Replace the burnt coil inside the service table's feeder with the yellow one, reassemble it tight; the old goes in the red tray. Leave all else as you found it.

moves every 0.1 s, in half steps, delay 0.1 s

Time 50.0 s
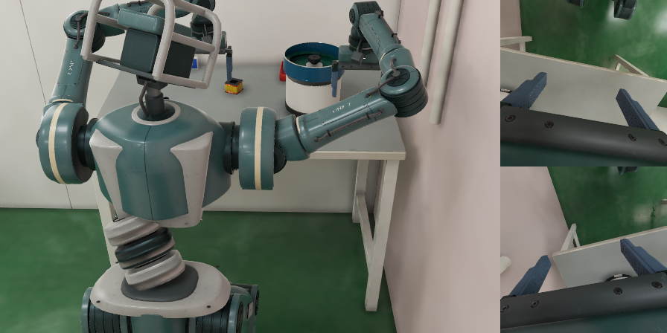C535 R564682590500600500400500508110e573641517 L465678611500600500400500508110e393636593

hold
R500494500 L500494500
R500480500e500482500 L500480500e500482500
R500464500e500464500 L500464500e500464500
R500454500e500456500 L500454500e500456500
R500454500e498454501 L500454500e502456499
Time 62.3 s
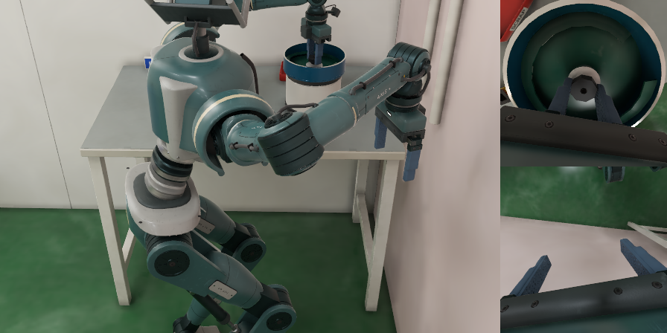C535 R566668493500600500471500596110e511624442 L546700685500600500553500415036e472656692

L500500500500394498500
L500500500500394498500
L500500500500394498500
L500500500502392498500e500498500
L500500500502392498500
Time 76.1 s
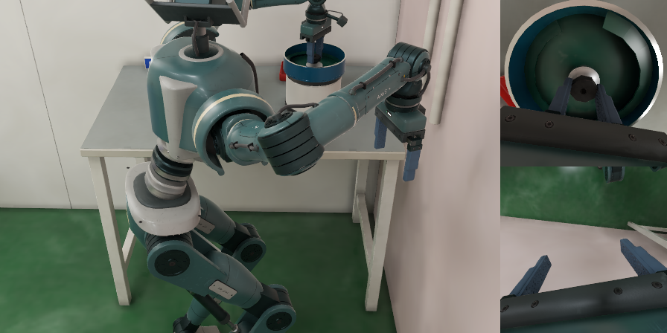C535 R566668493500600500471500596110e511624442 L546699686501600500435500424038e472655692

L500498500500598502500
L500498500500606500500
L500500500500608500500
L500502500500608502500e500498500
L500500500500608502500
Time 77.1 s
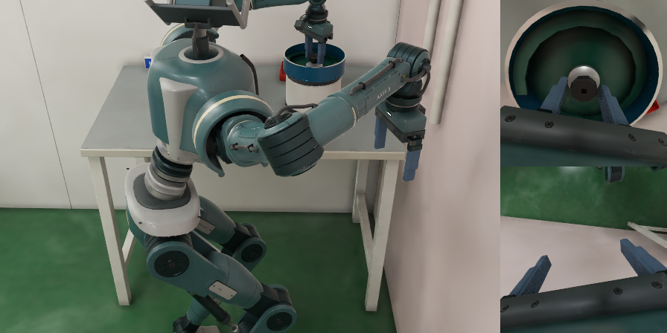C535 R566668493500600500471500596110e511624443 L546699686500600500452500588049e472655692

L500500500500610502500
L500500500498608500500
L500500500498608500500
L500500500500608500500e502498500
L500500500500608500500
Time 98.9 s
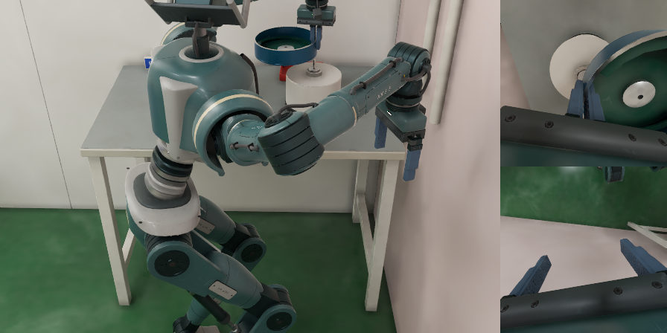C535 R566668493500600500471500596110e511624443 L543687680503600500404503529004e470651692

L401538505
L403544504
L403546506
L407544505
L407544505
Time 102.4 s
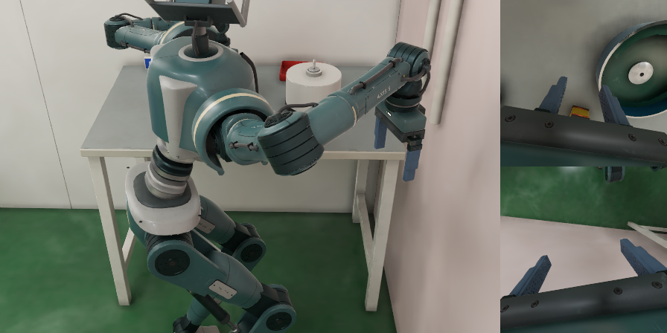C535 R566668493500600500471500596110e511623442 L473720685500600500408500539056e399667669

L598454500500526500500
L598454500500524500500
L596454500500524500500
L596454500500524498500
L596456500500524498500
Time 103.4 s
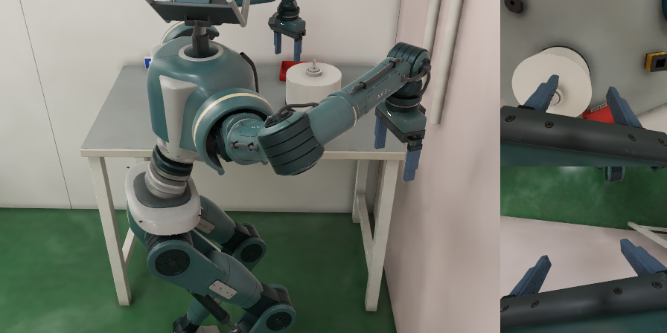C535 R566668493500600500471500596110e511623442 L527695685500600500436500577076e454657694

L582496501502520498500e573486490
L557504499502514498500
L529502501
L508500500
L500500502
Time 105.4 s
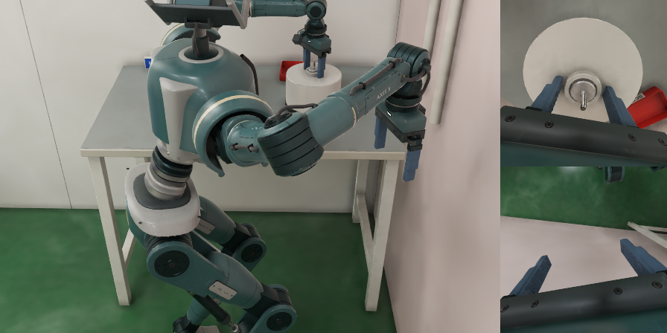C535 R566668493500600500471500596110e511624443 L546711686500600500449500586060e471658693

hold
hold
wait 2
L500478500
L500456500
L502434500
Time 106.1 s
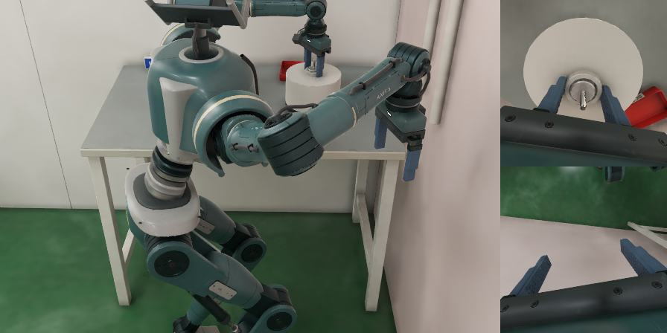C535 R566668493500600500471500596110e511624443 L546709686500600500449500586053e471658693

L502416500
L502400500e513466495
L502392498e515460493
L502390500500500500500e520462490
L505394495e528464487
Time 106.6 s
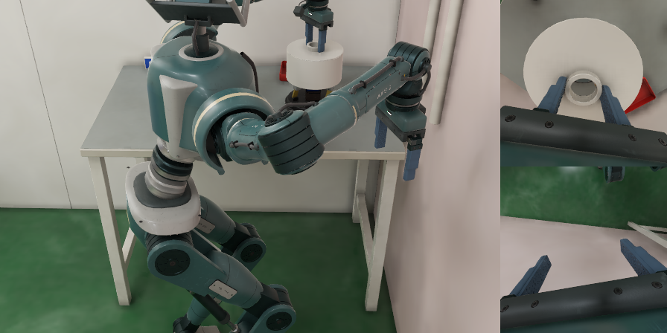C535 R566668493500600500471500596110e511623442 L546686685500600500449500586053e473650692

L524422467e537458481
L544456434e546458475
L556482418e556470471
L558502411e559482468
L557524414e557492469
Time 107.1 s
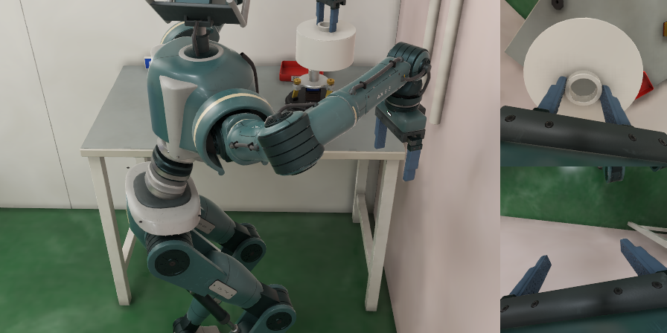C535 R566668493500600500471500596110e511624442 L554669673500600500449500586053e485640686

L554542420
L547562428
L541578437
L531586451
L525594459
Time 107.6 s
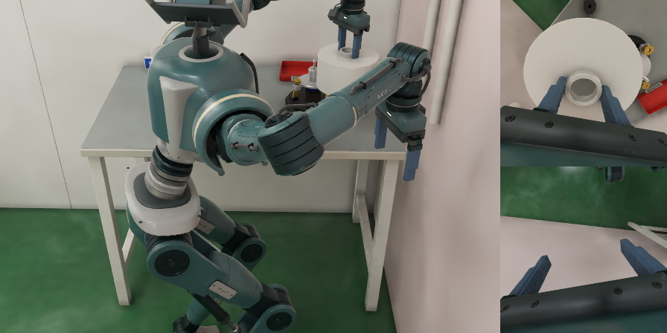C535 R566668493500600500471500596110e511624442 L568683652500600500449499586053e500643678

L520598466
L517598472
L512584479
L508566486
L504554491
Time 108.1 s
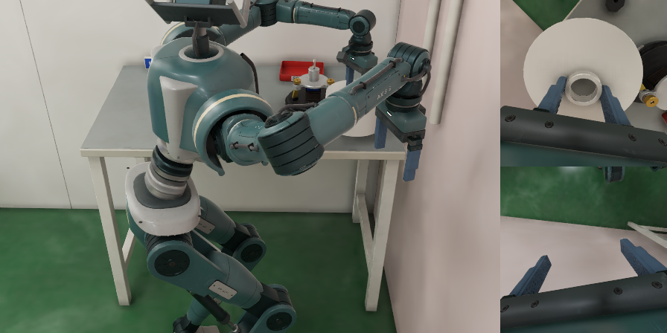C535 R566668493500600500471500596110e511624442 L574709644500600500449499586053e506655675

L501542496
L500522500
hold
hold
L500498500
hold
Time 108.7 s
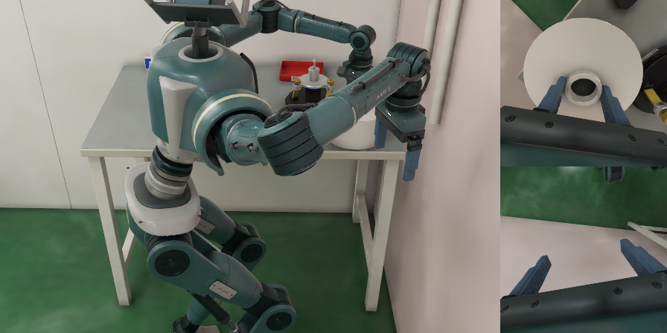C535 R566668493500600500471500596110e511624442 L575718642500600501449499586053e507659675

hold
hold
L500502500500500500513
hold
hold
hold
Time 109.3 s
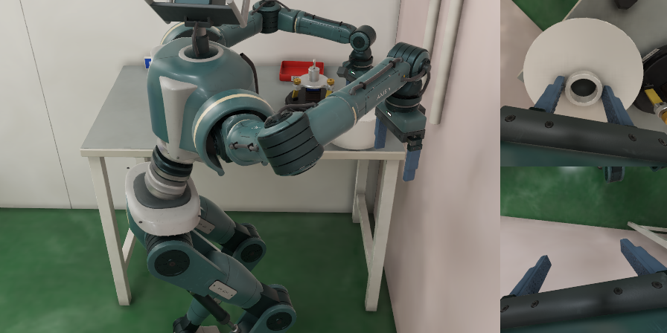C535 R566668493500600500471500596110e511624442 L575718642500600501449499586064e507659675

L500498500
L500484500
L498468502500502500472
L492456514500516500500
L487450527500536500500
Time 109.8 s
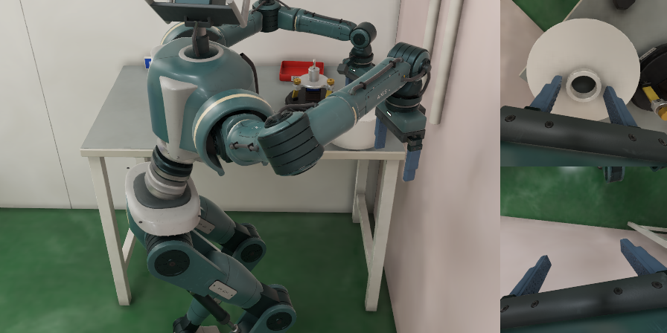C535 R566668493500600500471500596110e511624442 L575714643500600501449499586064e507658675

L478454547500562500500
L471464563498584500500
L467470571498594500500e455488531
L467470573500598502500e456486527
L467470573502600502500e454492525
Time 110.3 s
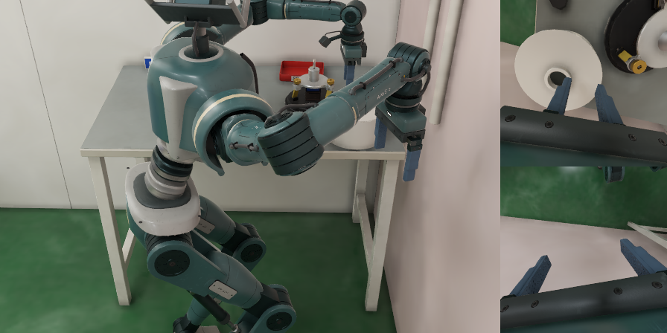C535 R566668493500600500471500596110e511624442 L568703656500600499509501600038e497654682

L465470574500600500500e457494522
L465474574500598500500e459494520
L465478574502598500500
L465484574500598500500
L466492576500598502500
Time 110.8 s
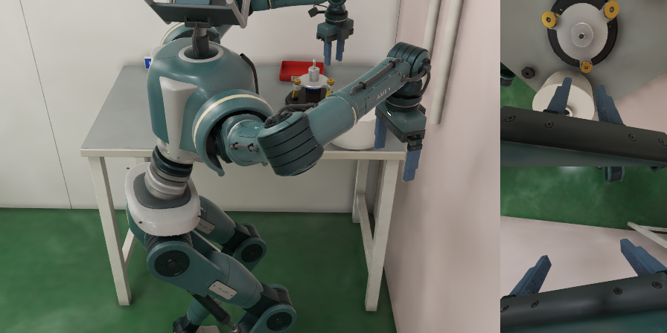C535 R566668493500600500471500596110e511624442 L559695677501600500586500551038e485653688

L466502576502598502500
L467510571500600502500
L472530558500600502500e473510509
L480550545500596500500e473508507
L485554529500578500500e483510505
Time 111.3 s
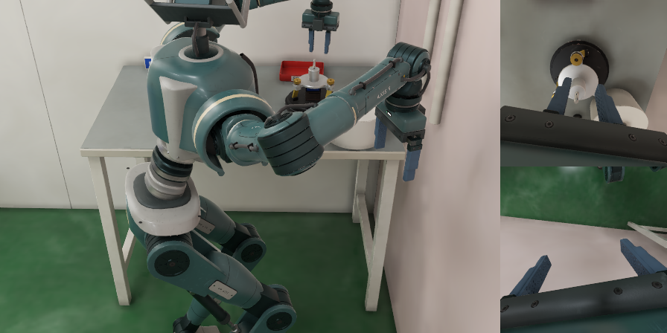C535 R566668493500600500471500596110e511624442 L550697696500600500592500461038e476655691

L491542518500556500500e491518504
L496524509500534500500e492512502
Le496504501
L500500500
hold
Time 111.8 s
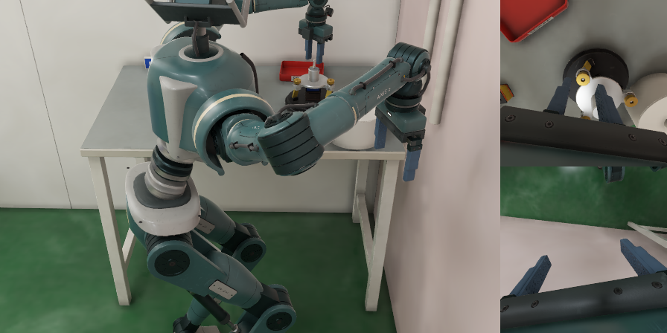C535 R566668493500600500471500596110e511624442 L547707701500600500565500424038e473658692

L500502500500500500500
L500514500500514500500
L498530500500530500500
L498540500500526500500
L498538500500510500476
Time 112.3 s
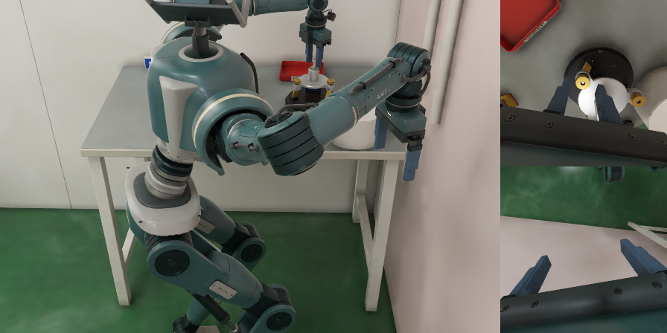C535 R566668493500600500471500596110e511624442 L547711701500600500554500416038e473659692

L500526500
hold
hold
hold
hold
L502500500500456500500
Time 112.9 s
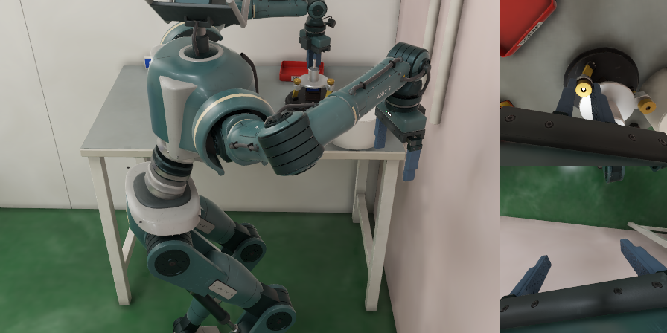C535 R566668493500600500471500596110e511624442 L547716701500600500552500415023e473661692

L502500500500410500500e498496500
L502500500502394498500
L502500500502392498500
L500500500502392500500
Re500500502 L500500500500394500500e500494500
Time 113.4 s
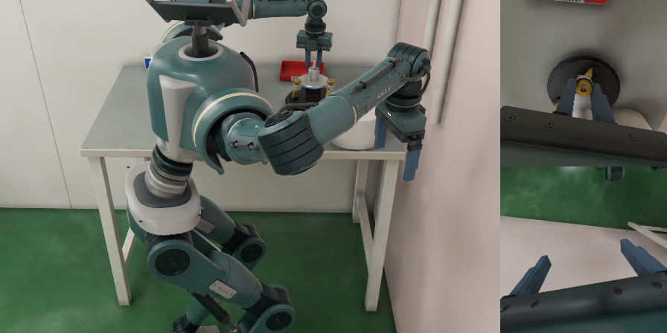C535 R566668493500600500471500596110e511623442 L547716701500600500599500483023e473661692

L500500500500394500500
L500500500502392500500
L502500500502392500500
L500500500500394498500
Re500500502 L500500500500394498500e498496500
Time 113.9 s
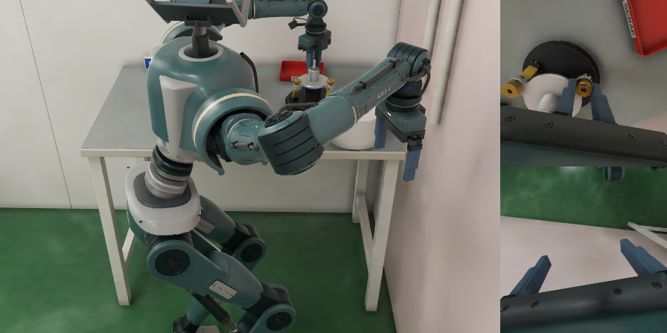C535 R566668493500600500471500596110e511623442 L547716701499600500566500575023e473661692

L500500500502394500500
L500500500502392500500
L500500500502392500500
L500500500502394498500e498498502
L500500500502394500500
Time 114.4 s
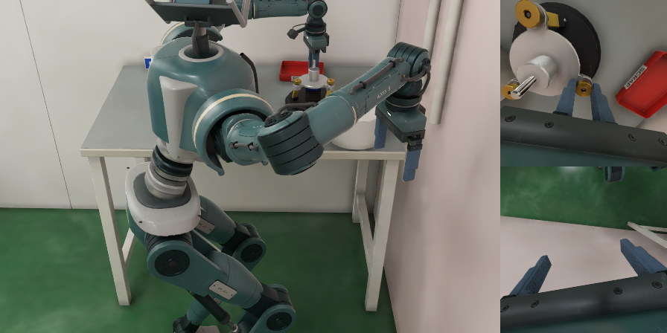C535 R566668493500600500471500596110e511623442 L547715701500600500472500596023e473661692

L500500500502394500500
Re500500502 L500500498502394500500e500496500
L500500498502394500500
L500500498500392500500
L500500498500392500500
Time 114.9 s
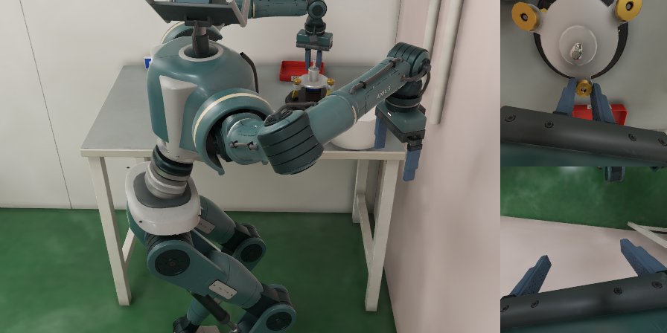C535 R566668493500600500471500596110e511623442 L547715701500600500404500526023e472660692

L500500498500394500500
Re500500502 L502500498500394500500e500494500
L502500498500394500500
L502500500502394498500
L502500500502400498500
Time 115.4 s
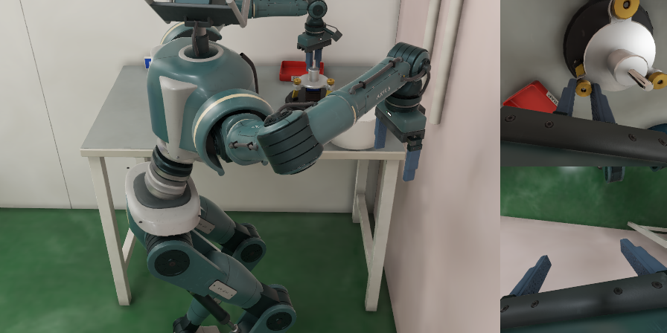C535 R566668493500600500471500596110e511623443 L547715701500600500427500432023e473660692

L500500500500438500500
L502500500500478500500
hold
hold
L502500500500524500512
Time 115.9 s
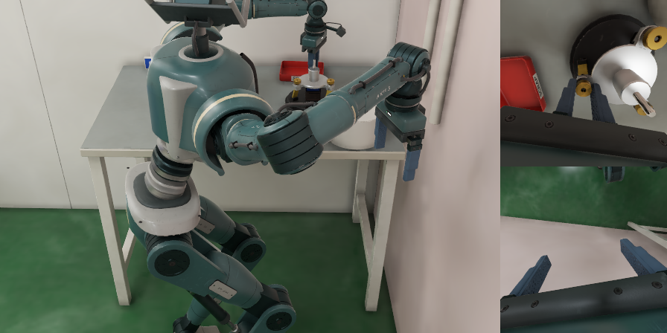C535 R566668493500600500471500596110e511623443 L547715701500600500457500410023e473660692

L502500500500550500500
Re500500500 L500500500500576500500e498494500
L498500500500598500500
L498498500500608500500
L500500500498610502500
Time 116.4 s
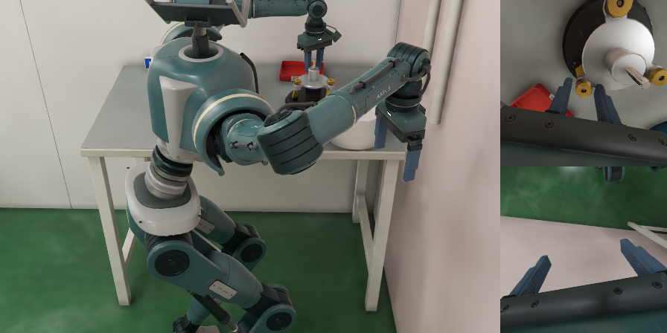C535 R566668493500600500471500596110e511623443 L547715701500600500411500454035e473660692

L500500500498608502500
L500500500500608500500e500496500
L500500500500608500500
L500500500500610500500
L500500500500610500500
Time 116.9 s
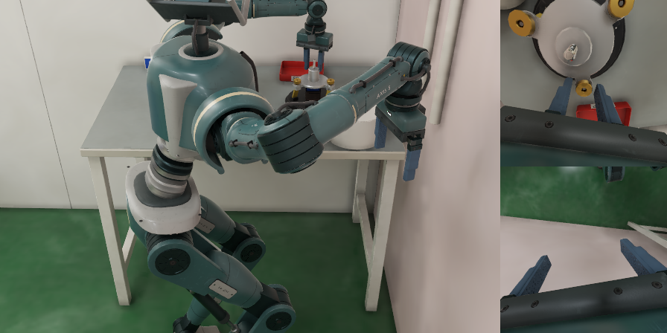C535 R566668493500600500471500596110e511623442 L547715701500600500415500553035e473660692

L498500500500608502500
Re500500502 L500500500500608502500e502494500
L502500500498608500500
L500498500498608500500
L498500500500610502500
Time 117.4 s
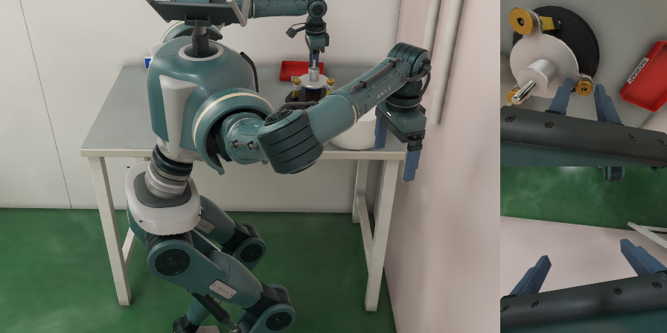C535 R566668493500600500471500596110e511623442 L547715701500600500502500600035e473660692

L500500500500610502500
Re500500502 L502500500500608500500e500496500
L500500500500608500500
L498498500500610500500
L500500500500610500500
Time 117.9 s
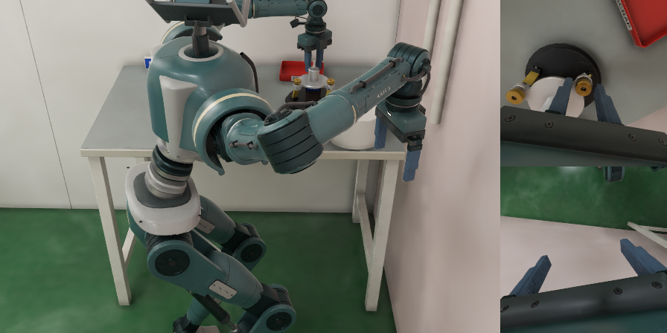C535 R566668493500600500471500596110e511623443 L547715701500600500587500548035e473660692

L500500500500608500500
Re500500502 L500500500500608502500e502496500
L500500500500598502478
L502500500500540500500
L500500500500474500500
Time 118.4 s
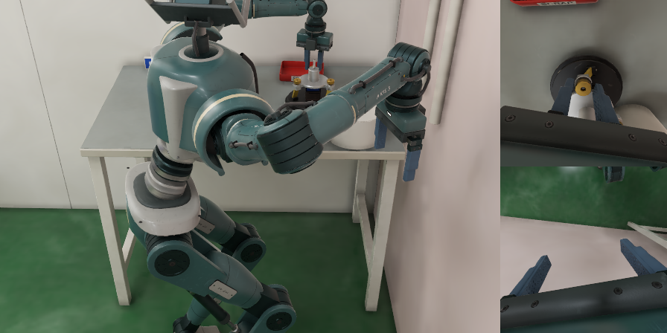C535 R566668493500600500471500596110e511623443 L547715701500600500591500458027e473660692

L502500500500426498500
L500500500500402498500e500498502
Re504506497 L500500500500392500500
L500500500500390500500
Re502506500 L500500500500390500500e500496500
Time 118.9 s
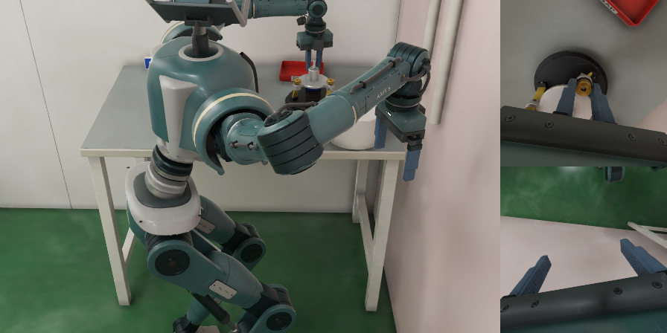C535 R566668493500600500471500596110e511623442 L547715701500600500594500535023e473660692

L500500500500392500500
L500500500502390500500
L500500500502392500500
L500500500502392498500
L500500500502390498500e498496500
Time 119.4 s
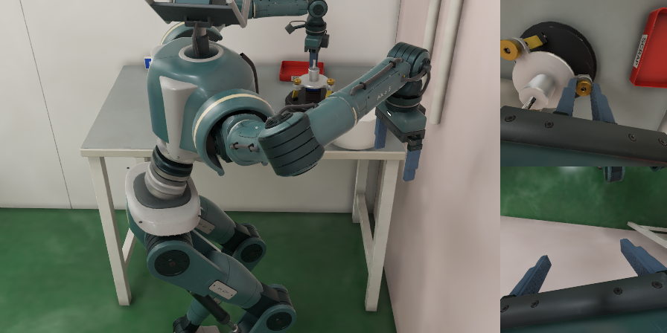C535 R566668493500600500471500596110e512624442 L547715701499600500518500598023e473660692

L500500500502390498500
L500500498502390500500
L500500498502392500500
Re500500502 L500500498500392500500e500496500
L500500498500392500500
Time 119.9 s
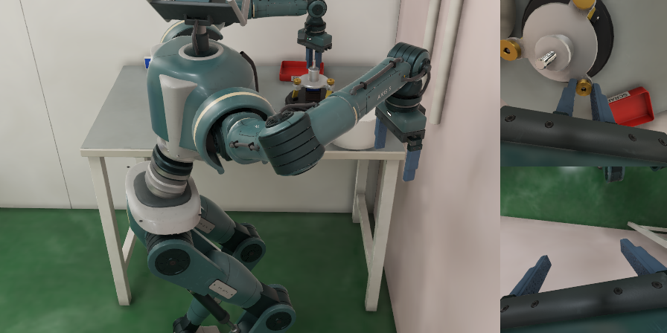C535 R566668493500600500471500596110e512624442 L547715701500600500424500565023e472661692

L500500498500390500500
L500500498500390500500
Re500500502 L500500498500392500500e502496500
L502500498500390500500
L502500498502390500500
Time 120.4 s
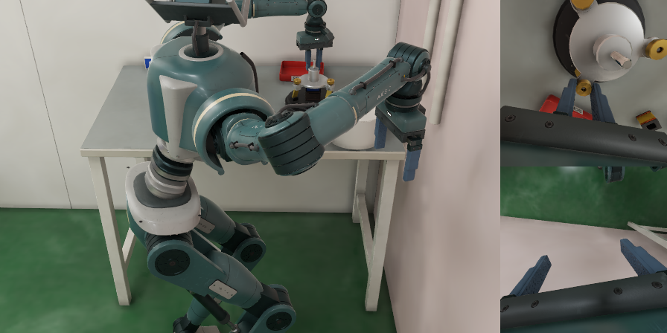C535 R566668493500600500471500596110e512624442 L547715701500600500406500467023e472660692

L502500498502392500500
Re500500502 L502500498500398498500e500496500
L502500498500438498500
L502500500500478500500
hold
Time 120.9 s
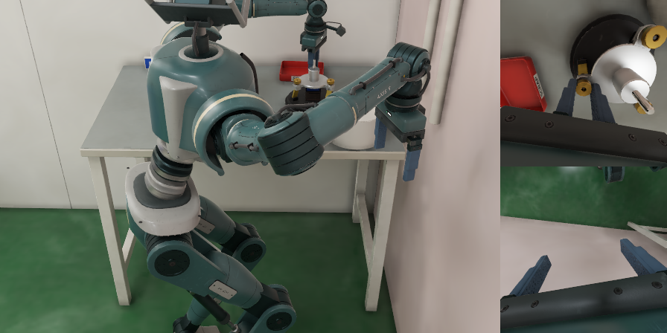C535 R566668493500600500471500596110e511624442 L547715701500600500457500410023e473660692

hold
L502500500500524498513
L502500500500552500500
L500500500500580500500
L500500500498598500500
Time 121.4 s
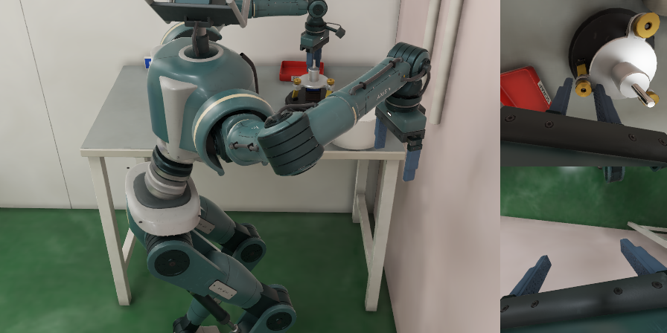C535 R566668493500600500471500596110e511624442 L548715701500600500436500423036e473660692

L498500500498606500500
L500500500500610500500e500496498
L500500500500608500500
L500500500500608500500
L500502500500610502500
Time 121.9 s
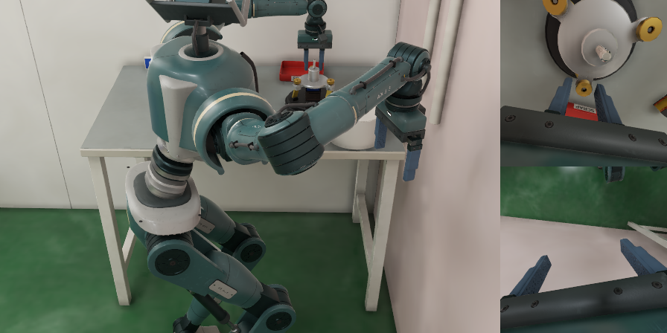C535 R566668493500600500471500596110e511623442 L547715701500600500401500514036e473660692

Re500500502 L500500500500610502500e502496500
L500500500500610500500
L500498500498608500500
L500500500498608502500
L500500500500610502500
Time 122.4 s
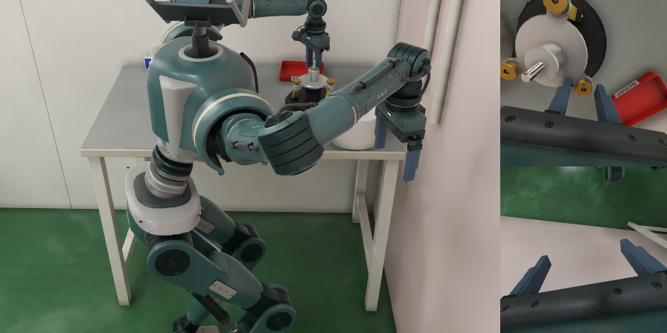C535 R566668493500600500471500596110e511623442 L547715701500600500462500593036e472660692

Re500500502 L500500500500608500500e498496500
L500500500500610500500
L500500500500610500500
L500500500498608500500
L500500500498610502500e502498498
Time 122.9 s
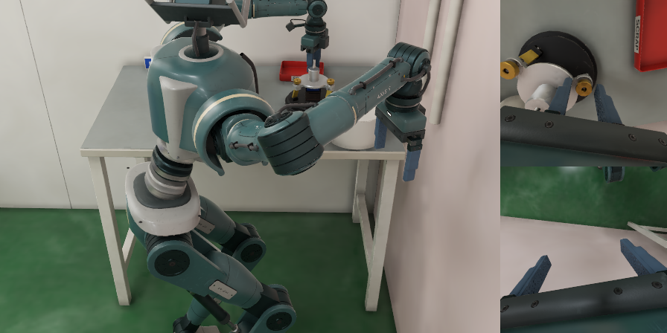C535 R566668493500600500471500596110e511624442 L547715701500600500561500579036e473660692

L500502500500610500500
L500502500500608500500
L500500500500610500500
Re500500502 L502498500500610500500e500496500
L500500500500598500478
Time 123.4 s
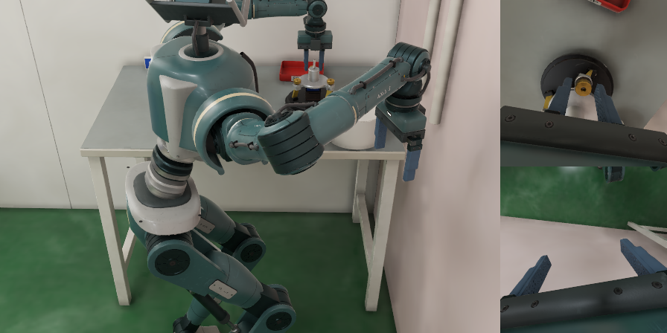C535 R566668493500600500471500596110e511623442 L547715701500600500599500487036e473661692

L500500500500538500500
L498500500500472500500
L500500500500428500500
L500500500500402500500
Re500500502 L500500500500392500500e500494500
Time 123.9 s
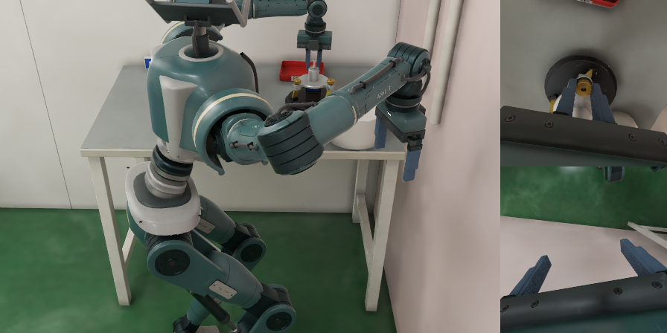C535 R566668493500600500471500596110e511623442 L547715701500600500600500494023e473661692

L500500500502390500500
L500500500502390500500
L500500500502392500500
L500500500500392498500
Re500500500 L500500500502390498500e498494500
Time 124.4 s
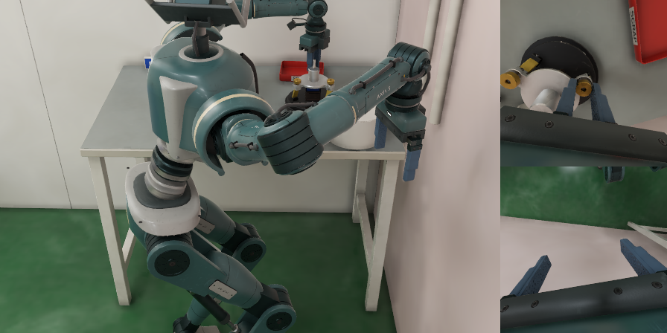C535 R566668493500600500471500596110e511623443 L547715701499600500556500583023e473660692

L500500500502392500500
L500500500502392500500
L500500500502390500500
L500500500502390500500
Re500500500 L500500498502392500500e498494500
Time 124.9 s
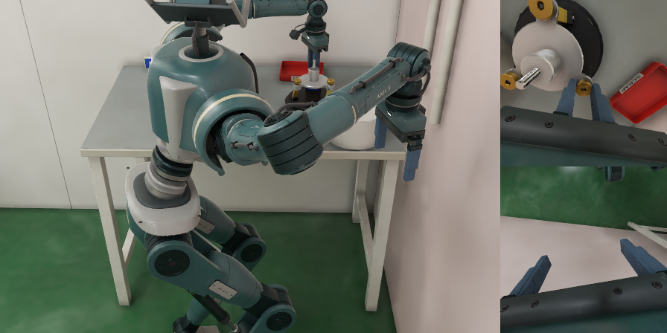C535 R566668493500600500471500596110e511623443 L547715701500600500457500590023e473660692

L500500498502392500500
L500500498502390500500
L500500498502390500500
L500500498500390500500
L500500498500392498500e500496498
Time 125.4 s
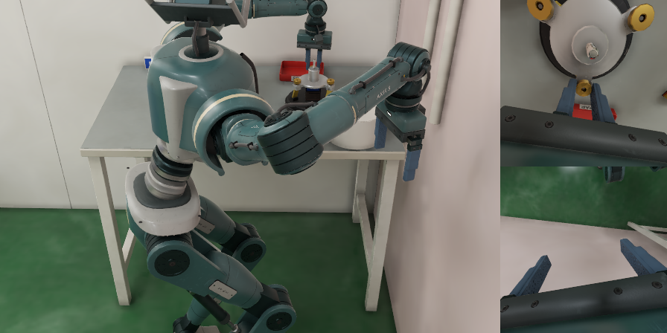C535 R566668493500600500471500596110e511623443 L547715701500600500400500509023e473660692

L502500498500392498500
L502500498500392500500
L502500498502392500500
Re500500502 L502500498502398498500e498496500
L502500500500436498500
